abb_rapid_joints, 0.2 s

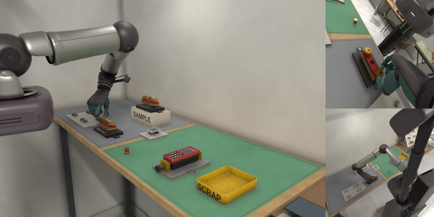R joints -11 82 64 78 126 -97 37, 363 296 43, 0 -1 -100, -71 -71 0, 11, tips 17 28 106, 18 64 108, 7 44 63, -10 42 56, -22 41 51. Torso joints 776. Base. Camera 113 -811 379, 42 87 -25, 90 -44 -1
MoveAbsJ [-10.8,82.4,64.4,78.4,126.2,-96.6,36.6], vmax, fine, tool0;
g_MoveTo 10.7;
Set_thumb [16.5,28.4,106.5];
Set_index [17.6,63.9,107.6];
Set_middle [6.6,44.3,63.4];
Set_ring [-9.7,42.3,56.2];
Set_little [-21.7,41.5,50.9];
Set_torso [776.3];
Set_base [0.0,0.0,0.0];

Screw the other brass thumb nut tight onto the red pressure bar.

MoveAbsJ [-10.0,82.6,64.7,78.3,127.1,-95.7,38.1], vmax, fine, tool0;
g_MoveTo 0.0;
Set_thumb [18.0,35.3,102.9];
Set_index [18.9,55.6,103.9];
Set_middle [6.6,44.3,63.3];
Set_ring [-9.8,41.6,56.7];
Set_little [-21.4,41.5,50.8];
Set_base [-0.1,0.0,0.0];
